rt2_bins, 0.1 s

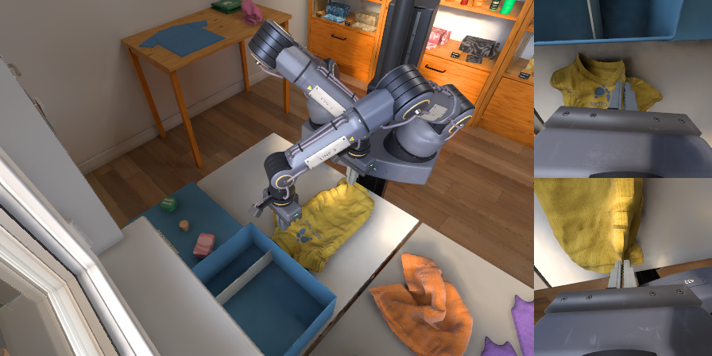R 272 27 61, -1 0 -100, -36 -93 0, 3. L 532 -72 61, -1 0 -100, -35 -94 1, 4. Base. Camera 977 216 814, -55 -41 -72, -54 84 -6

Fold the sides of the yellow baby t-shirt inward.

0 128 128 136 127 129 129 253 129 129 136 130 128 129 251 128 128 128
